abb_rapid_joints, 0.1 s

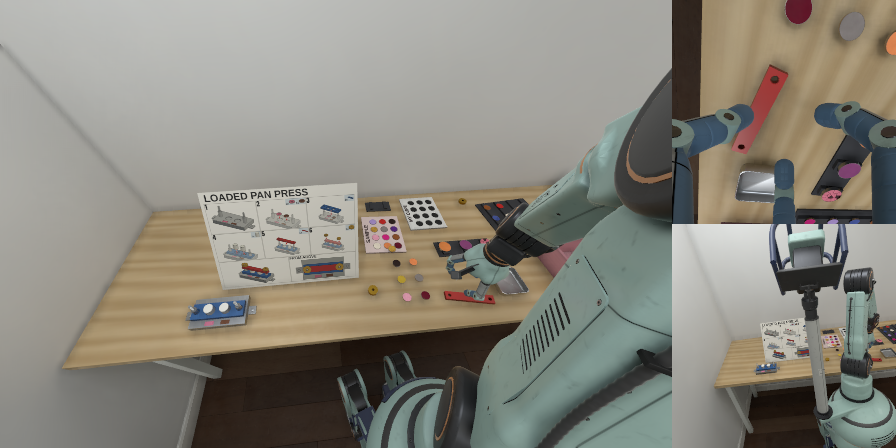R joints 49 2 140 21 26 -39, 197 -240 97, 9 -7 -99, 88 -46 11, 56, tips 0 -36 146, 31 18 147, -31 18 147. Torso joints 194. Base. Camera 50 185 659, 61 -21 -77, -33 -95 0
MoveAbsJ [49.2,1.9,140.0,21.0,26.1,-38.7], vmax, fine, tool0;
g_MoveTo 55.6;
Set_thumb [0.0,-35.6,146.3];
Set_index [31.3,17.9,146.9];
Set_middle [-30.9,18.1,146.5];
Set_torso [194.3];
Set_base [0.0,0.0,0.0];

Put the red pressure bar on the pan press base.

MoveAbsJ [53.2,10.6,135.6,19.1,27.0,-43.7], vmax, fine, tool0;
g_MoveTo 55.7;
Set_thumb [0.0,-35.1,146.3];
Set_index [30.9,17.7,146.8];
Set_middle [-31.0,17.9,146.4];
Set_base [-0.2,0.1,0.0];
